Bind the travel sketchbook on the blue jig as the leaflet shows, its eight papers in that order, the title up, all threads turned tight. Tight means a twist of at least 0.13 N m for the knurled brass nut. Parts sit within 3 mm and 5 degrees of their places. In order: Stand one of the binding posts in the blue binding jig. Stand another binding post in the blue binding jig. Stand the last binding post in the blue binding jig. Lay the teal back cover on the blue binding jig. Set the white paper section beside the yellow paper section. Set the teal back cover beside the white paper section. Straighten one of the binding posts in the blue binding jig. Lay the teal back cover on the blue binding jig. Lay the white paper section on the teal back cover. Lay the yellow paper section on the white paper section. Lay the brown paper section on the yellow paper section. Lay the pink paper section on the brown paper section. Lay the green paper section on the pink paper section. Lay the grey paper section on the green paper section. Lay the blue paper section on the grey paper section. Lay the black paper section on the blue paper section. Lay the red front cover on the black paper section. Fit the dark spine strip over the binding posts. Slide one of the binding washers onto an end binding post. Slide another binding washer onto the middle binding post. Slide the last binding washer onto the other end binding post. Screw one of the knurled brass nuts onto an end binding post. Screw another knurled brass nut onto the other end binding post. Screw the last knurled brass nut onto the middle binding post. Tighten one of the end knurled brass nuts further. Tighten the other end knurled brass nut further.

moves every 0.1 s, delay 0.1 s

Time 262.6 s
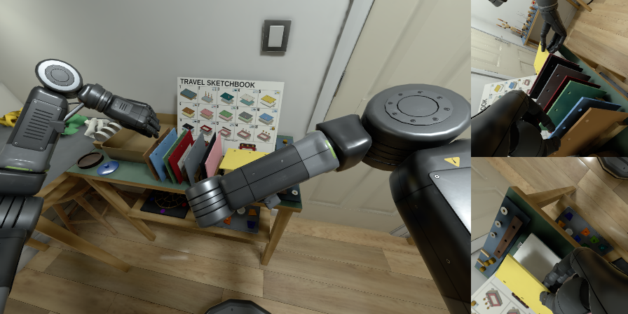C543 R508588327521510597514598487000t515539624i520553626m504552624r487549622l473551610e561530295 L433572353508591542402500519001t515465625i516441626m506457574r490460566l479461560e390569280 E504533

R501507499t500516494m500499499
R501507499
hold
R501501499
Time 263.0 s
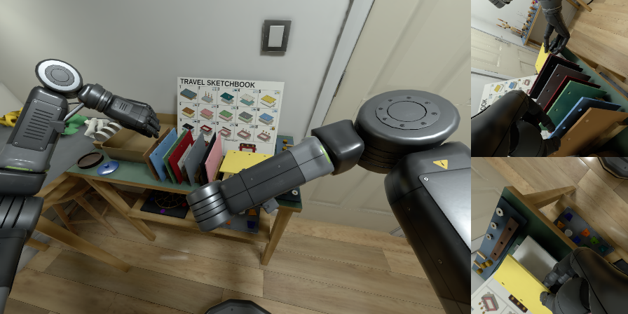C543 R508592327521510597514598487000t514539624i520553626m503552624r487549622l473551610e560532295 L433572353508591542402500519001t515465625i516441626m506457574r490460566l479461560e391569280 E504533

hold
hold
R501499498
R501499497
hold
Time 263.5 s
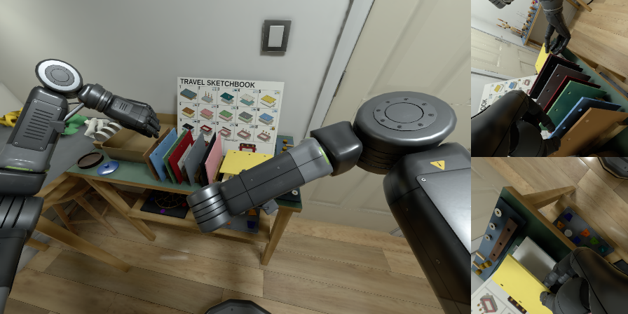C543 R508592327521510597514598487000t514539624i520553626m504552624r487549622l473551610e560533295 L433572353508591542402500519001t515465625i516441626m506457574r490460566l479461560e391569280 E504533

hold
hold
R501503500499500501500 L500507499
R501508500498500501500 L500516499
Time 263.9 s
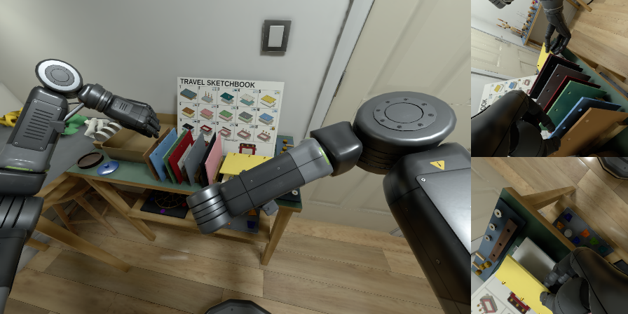C543 R508592327521510597514598487000t514539624i520553626m504552624r487549622l473551610e560533295 L433572353508591542402500519001t515465625i516441626m506457574r490460566l479461560e391569280 E504533

R501512501498500501500 L500522499
R501511500498500501500 L500519499
R501507500 L500511499
R501502499
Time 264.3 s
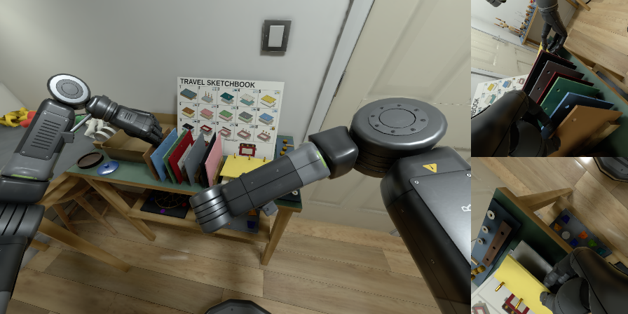C543 R508597327521513597513598484000t514539624i520553626m504552624r487549622l473551610e560535296 L433579353508591542402500519001t515465625i516441626m506457574r490460566l479461560e390572278 E504533

L501499499
Rt499512496i500491496m500499500r500499499 Lt500496500i500503500
Rt500504499i500497499r500499500 Lt500494500i501506500
Rt500499500i500501500m500501500r500501500l500501500 Lt500494500
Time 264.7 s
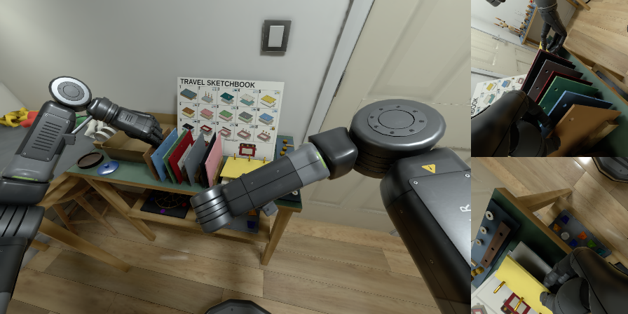C543 R508597327521513597513598484000t514538624i520553625m503552624r487549622l473551610e560536296 L433580353508591542402500519000t515463625i516443626m506457574r490460566l479461560e389573278 E504533

Ri500502500m500502500r500501500l500502500 Lt500497499i501505499
Rt500499500i500502500m500503500r500502500l500503500 Lt500493497i501508497m500500499r500500499l500500499
Rt500498500i500502500m500503500r500503500l500503500 Lt501487495i502513495m500500497r500500497l500500497
Rt500496500i499504500m500504500r500504500l500504500 Lt502482493i503515493
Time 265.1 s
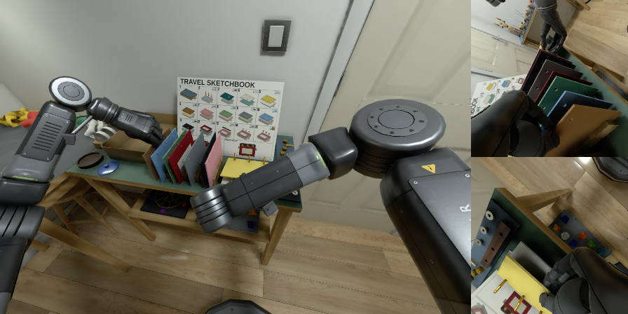C543 R508597327521513597513598484004t514537624i520556626m503554624r487551622l473553609e560536296 L433580353508591542402500519000t515461625i516447626m506457574r490460565l479461559e389573278 E504533

Rt500498500 Lt502483494m500500497r500500497l501500497
Ri500502500 Li502515494m500500497r500500497l501499497
Rm500503501 Lm500500497
R501500498m499503501 L501496499t500485494m500500497r500500497l500500498
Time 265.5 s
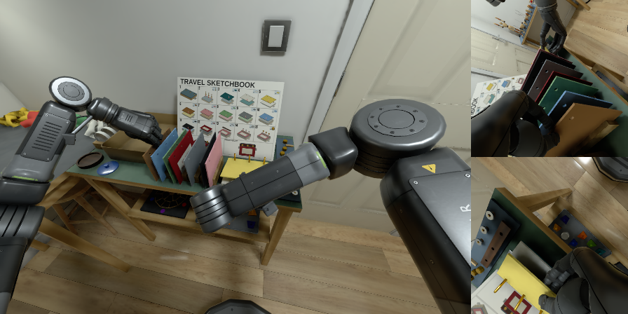C543 R508597327521513597513598484009t514534624i520559626m504556623r487554622l473557609e560536296 L433580353508591542402500519000t516459624i517446626m506457570r490460561l479461555e389573278 E504533

R499498490m499504501 L501484499t501485494m500500497r500500497l500500498
R497496480 L502469499
R494487472500499500500 L502453499i503516493m500500497r500499498l500499498
R494480470502498501500i500499500m500499500 L501445498
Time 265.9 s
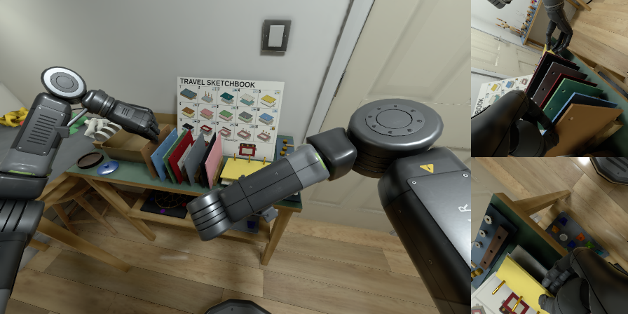C543 R507596323521514597513598484010t514534624i520559626m503559624r487554622l473557609e559535296 L433573353508591542402500519000t515459624i516446626m506457566r491460558l479460553e390571279 E504533

R492478475506493504500i500501500m501499500r500503500l500503500 L501440498
R492483483510488506500t500499500m501500501r500507500l500506500 L501441498m500499498r499499499l500499499
R492487491512484507500i501502500m501501501l500506500 L503441499e512459513
R492491494512484507500 L503444497499500498500e508456508
